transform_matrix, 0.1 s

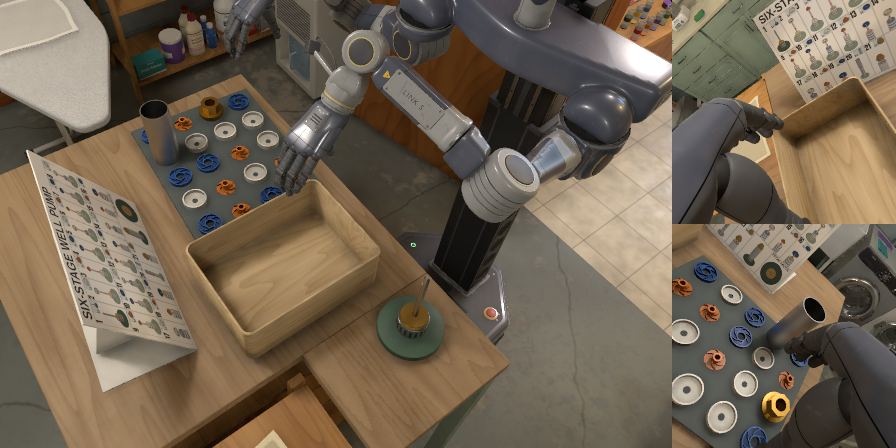R 321 -498 265, 0 0 -100, 100 0 0, 96, tips 15 -12 123, 21 106 124, 4 106 125, -13 107 122, -28 104 102. L 514 -92 332, 0 0 -100, -100 0 0, 96, tips 15 12 123, 21 -106 124, 4 -106 125, -13 -107 122, -28 -104 102. Base. Camera 965 438 1126, -42 -41 -81, -74 67 5
right matrix: 0.000 1.000 -0.001 0.321 1.000 0.000 0.001 -0.498 0.001 -0.001 -1.000 0.265; gripper: 0.096; thumb: 0.015 -0.012 0.123; index: 0.021 0.106 0.124; middle: 0.004 0.106 0.125; ring: -0.013 0.107 0.122; little: -0.028 0.104 0.102
left matrix: 0.001 -1.000 -0.002 0.514 -1.000 -0.001 0.001 -0.092 -0.001 0.002 -1.000 0.332; gripper: 0.096; thumb: 0.015 0.012 0.123; index: 0.021 -0.106 0.124; middle: 0.004 -0.106 0.125; ring: -0.013 -0.107 0.122; little: -0.028 -0.104 0.102
base: 0.000 0.000 0.000

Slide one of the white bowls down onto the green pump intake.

right matrix: 0.000 1.000 0.000 0.321 1.000 0.000 0.000 -0.498 0.000 0.000 -1.000 0.265; index: 0.019 0.106 0.124; middle: 0.004 0.087 0.122; ring: -0.013 0.093 0.122; little: -0.028 0.099 0.105
left matrix: 0.001 -1.000 -0.001 0.514 -1.000 -0.001 0.001 -0.093 -0.001 0.001 -1.000 0.332
